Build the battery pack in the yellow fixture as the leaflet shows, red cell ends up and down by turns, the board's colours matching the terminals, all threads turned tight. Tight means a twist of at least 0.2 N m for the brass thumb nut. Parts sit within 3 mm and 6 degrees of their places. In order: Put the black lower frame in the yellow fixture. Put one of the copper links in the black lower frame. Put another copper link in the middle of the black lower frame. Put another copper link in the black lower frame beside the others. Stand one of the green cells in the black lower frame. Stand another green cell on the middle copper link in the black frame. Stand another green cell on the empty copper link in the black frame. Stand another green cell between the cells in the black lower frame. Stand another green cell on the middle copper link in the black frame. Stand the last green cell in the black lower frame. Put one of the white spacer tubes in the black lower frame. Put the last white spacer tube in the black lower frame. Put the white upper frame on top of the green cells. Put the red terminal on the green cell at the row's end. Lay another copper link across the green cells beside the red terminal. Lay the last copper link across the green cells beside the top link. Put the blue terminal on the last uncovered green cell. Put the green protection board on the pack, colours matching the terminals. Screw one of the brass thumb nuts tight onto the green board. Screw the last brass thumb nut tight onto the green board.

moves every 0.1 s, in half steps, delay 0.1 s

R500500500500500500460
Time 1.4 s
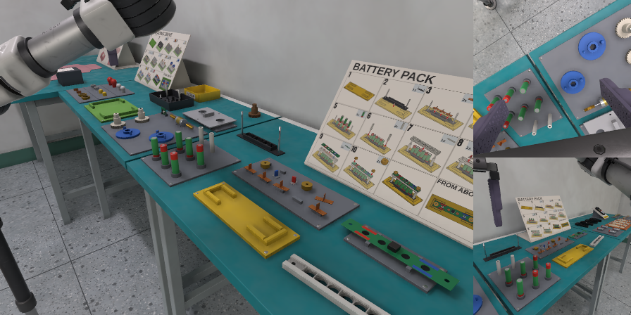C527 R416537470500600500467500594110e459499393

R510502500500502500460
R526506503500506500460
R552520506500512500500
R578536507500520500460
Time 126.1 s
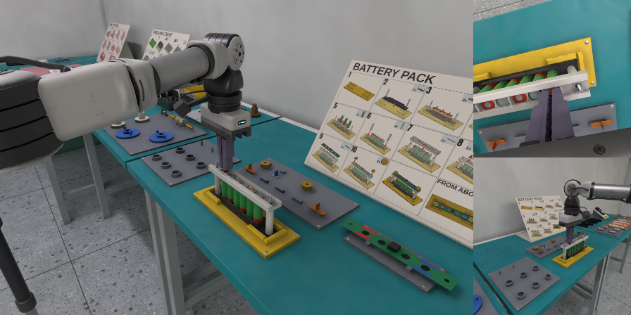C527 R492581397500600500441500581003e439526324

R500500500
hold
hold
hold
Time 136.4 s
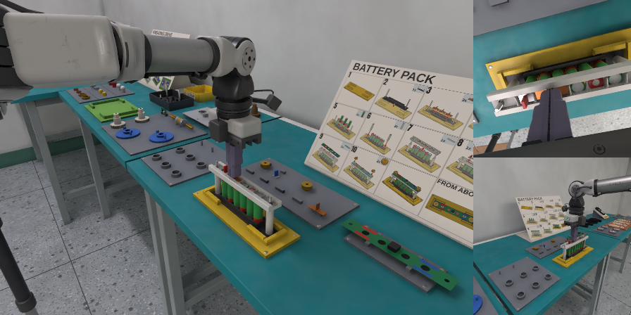C527 R496581390500600499559500419004e435510325

hold
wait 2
R506482499500500500506
R521466496
R556480493
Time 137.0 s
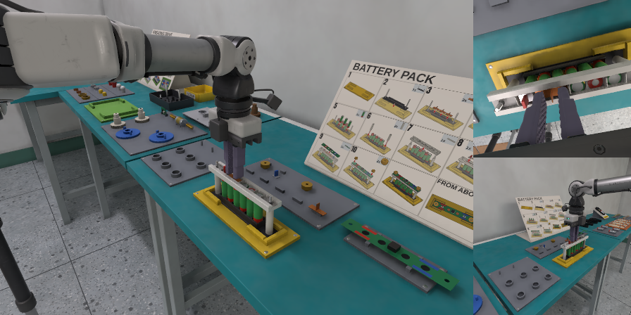C527 R497580390500600499559500419016e435510325

R594508490
R617526486502500500500
R623530483
R615528484500500498500
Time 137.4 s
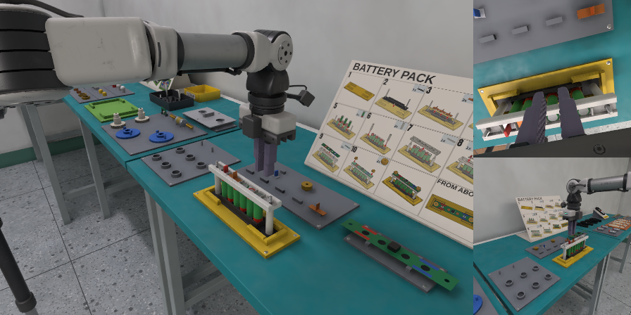C527 R514580388499600500559501419016e444513332

R602526487
R577524490
R552522494
R527516495
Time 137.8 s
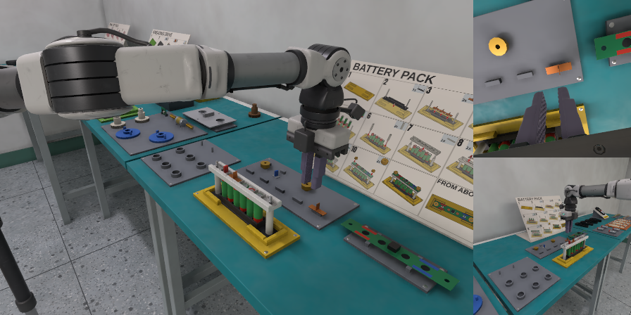C527 R536585385499600500559501419016e455521346

R511510498
hold
R500502500
hold
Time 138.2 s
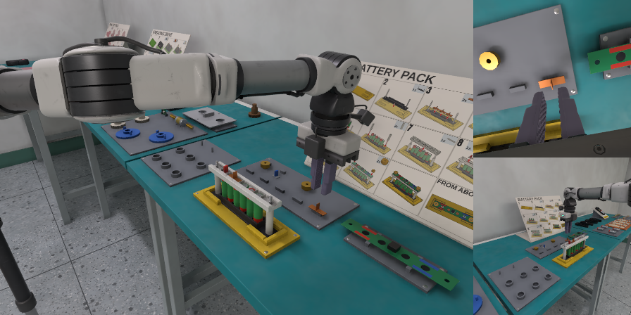C527 R539588384500600500559500419016e457523349

hold
R498516500
R494534499
R496542499
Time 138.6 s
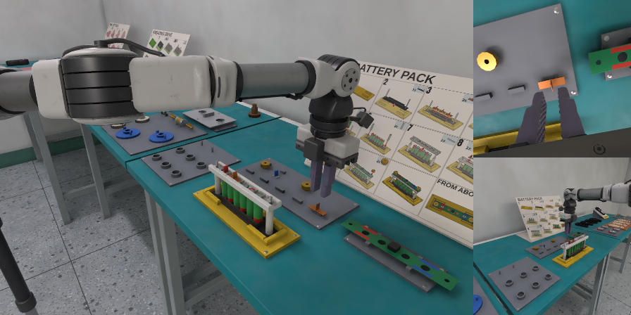C527 R539590384500600500559500419016e457524348

R498540500
R500528500
R500514500
R500504500
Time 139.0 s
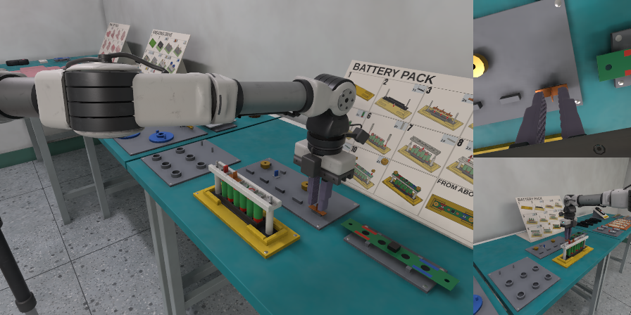C527 R539598384500600500559500419016e457528347

hold
R500500500500500500484
hold
hold
hold
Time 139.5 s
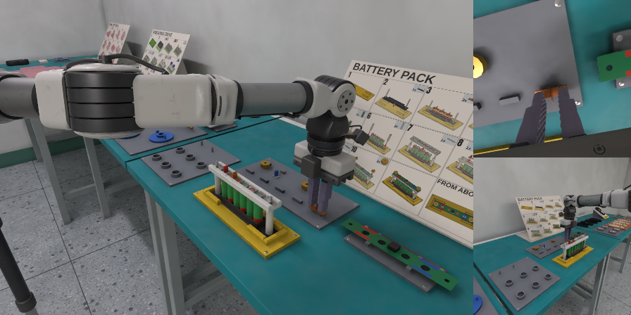C527 R538598384500600500559500419015e457528347

hold
hold
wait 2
R498480500
R488458500
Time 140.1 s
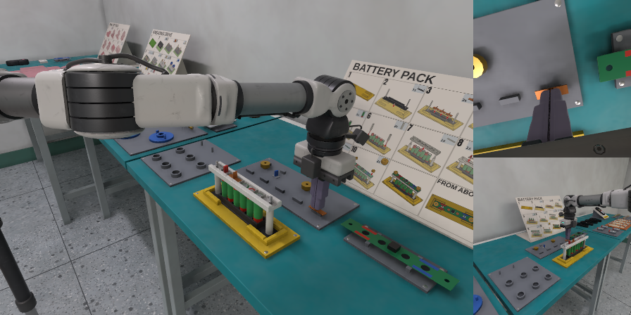C527 R539598384500600500559500419000e457528347

R456444496
R422442493
R400442491
R390444491
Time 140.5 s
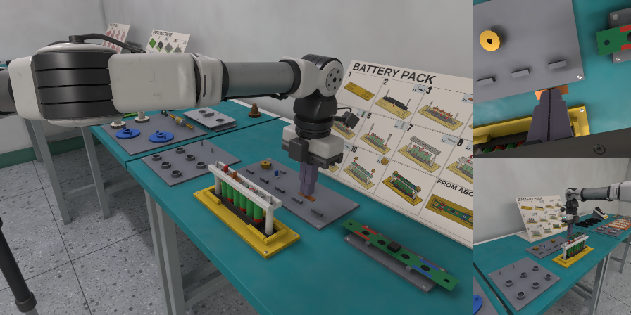C527 R530587383500600500559500419000e451520339

R396450492500500502500
R410460493
R434486495
R458508498
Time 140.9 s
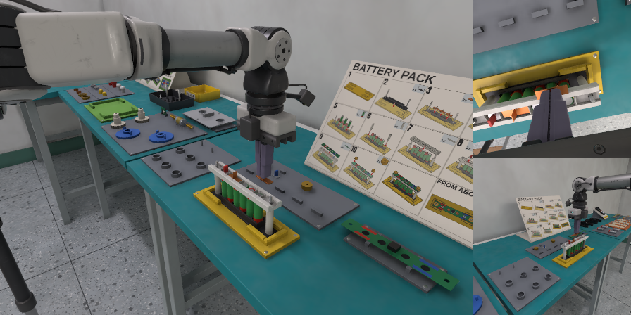C527 R508576382501600500559499419000e437510326

R480516498
R494512499
hold
hold
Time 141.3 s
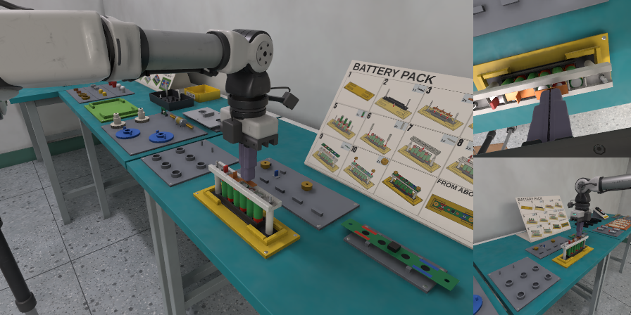C527 R502578381500600500559500419000e434510323

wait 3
R500502500
R500506500
R500508502498500502500
R500508502
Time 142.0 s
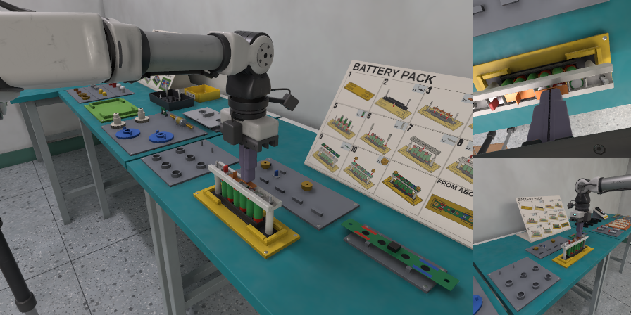C527 R502579381500600500559500419000e434510323

R500508500500500500500
R500508498
R500508498
R500510500
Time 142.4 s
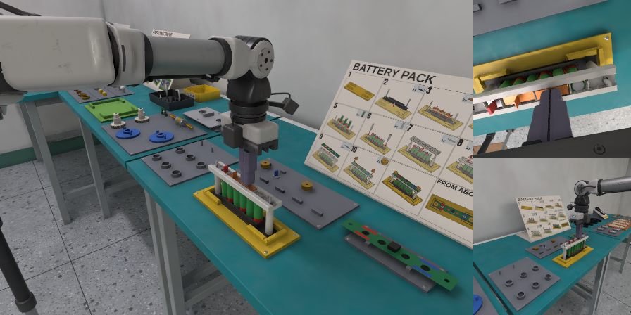C527 R502581381499600499559500419000e434511324

R500508500
hold
R500500500
hold
hold
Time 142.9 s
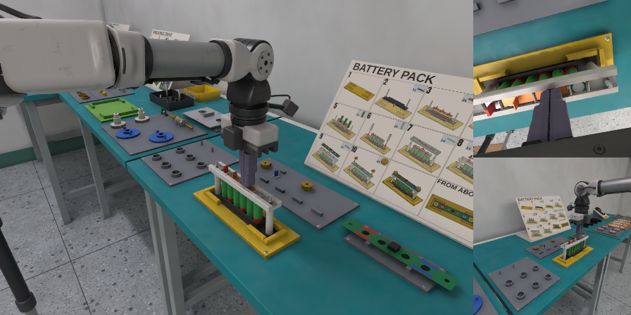C527 R502581381499600499559500419000e434511324

hold
hold
hold
R500500500500500500510
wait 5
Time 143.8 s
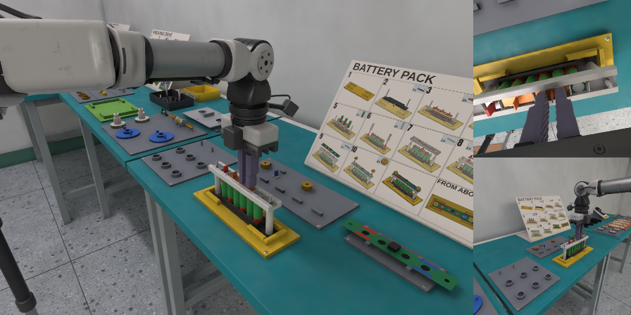C527 R502581381499600499559500419010e434511324

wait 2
R501482504
R504470511500500500508
R517480538500502500500
R534502568500506500500
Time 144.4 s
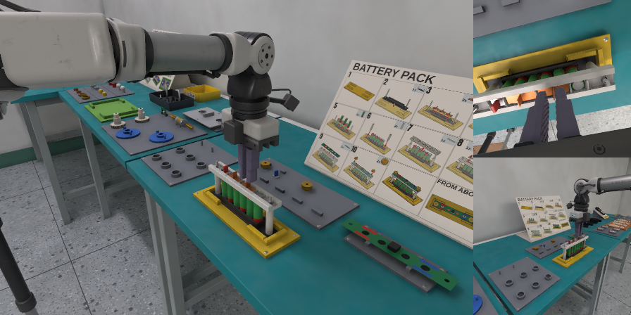C527 R503578382499600499559500419010e435510325

R544520590500508500500
R547526597500510498500
R548528599500512498500
R547528597500512498500
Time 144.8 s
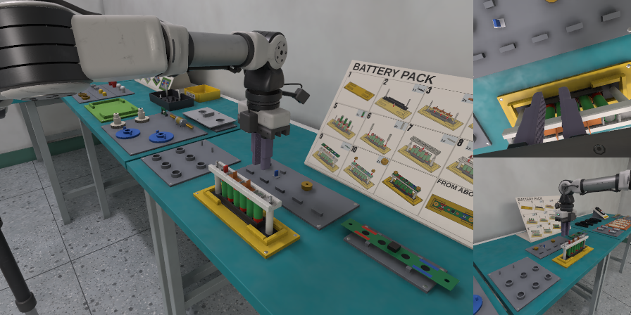C527 R511581400499600499554500416018e447512338

R543526586500510498500
R535520572502508498500
R526518554
R519518536500502500500
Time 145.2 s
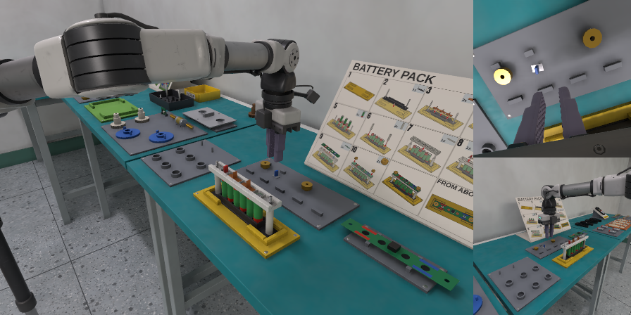C527 R521586419500600500547500412018e458517354

R511516518
R503510507
hold
hold
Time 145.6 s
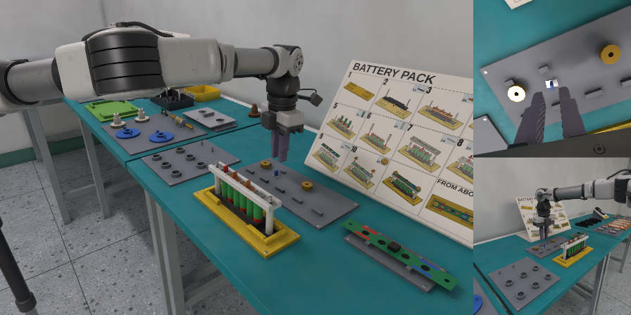C527 R523590424499600500546500411018e461519360

hold
R494516499500502498500
R491532496500504498500
R493542497
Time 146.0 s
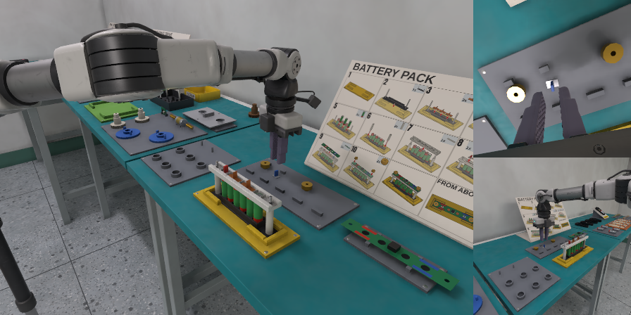C527 R522592424500600500546500411018e460520359

R496540499
R500528502
R500514500
hold
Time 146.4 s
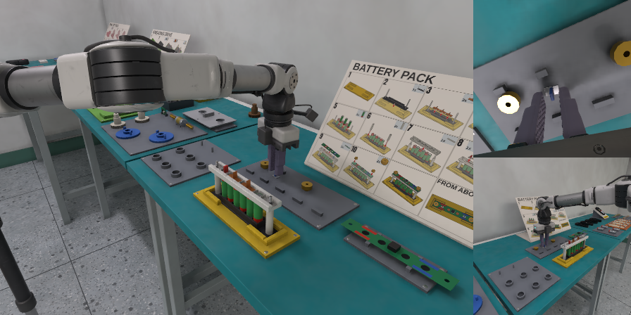C527 R522599423500600500545500411018e461523358

R500502500
R500500500500500500482
R500500500
hold
hold
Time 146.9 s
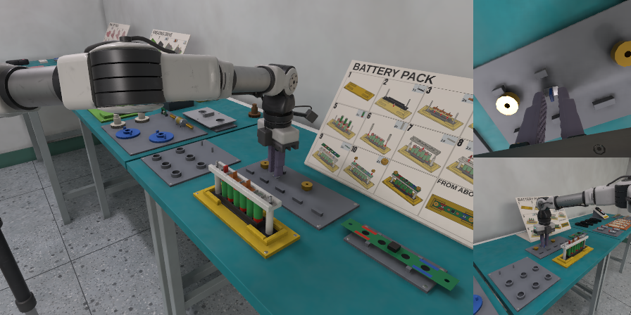C527 R522600423500600500545500411009e461524358

hold
hold
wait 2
R500478500
R499456494
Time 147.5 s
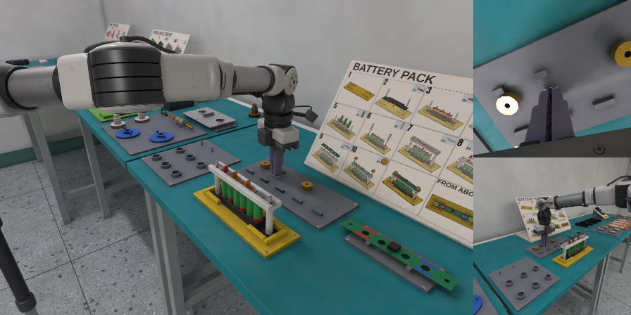C527 R522599423500600500545500411003e461524358

R488440465500498500500
R478438433500494502500
R472446401500490502500
R467456386500488502500
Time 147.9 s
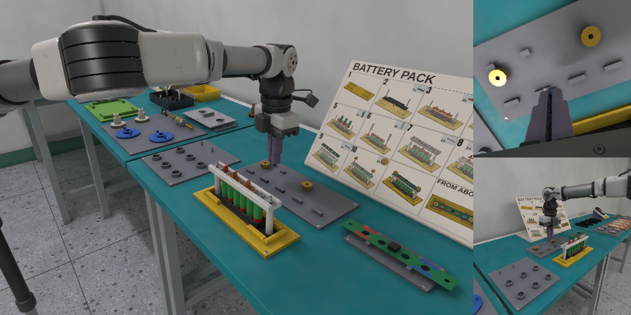C527 R519586413500600500548500412003e457517351

R464460381500488500500
R465460383500486500500
R468464392500488502500
R471472407500492502500
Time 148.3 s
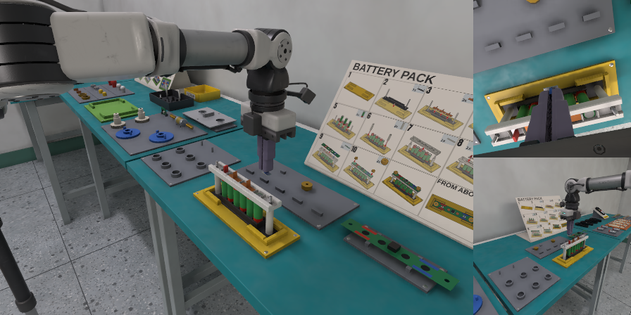C527 R511577388501600500556500417003e443511332

R480492433500494502500
R490514459
R496520481
R499514496
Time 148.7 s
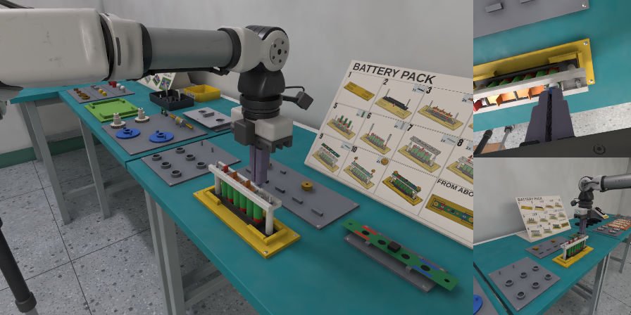C527 R507577375499600500559501419003e434510324

hold
hold
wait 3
R500502500
R502504498
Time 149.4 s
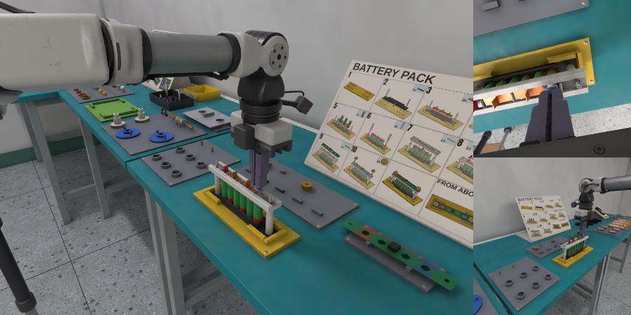C527 R507578375499600500559500419003e434511323

R502508498
R500508500
R500510502
R500510500
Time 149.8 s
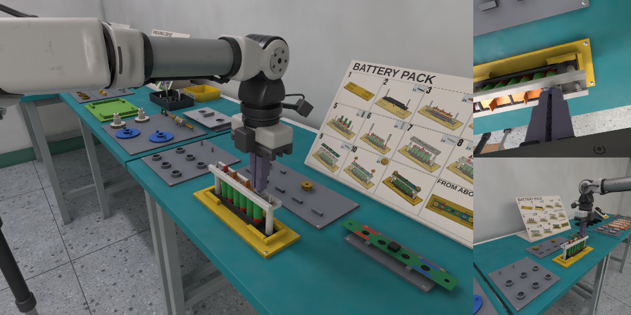C527 R507580375499600500559500419003e434511323

R500510500
R500510500
hold
R500500500
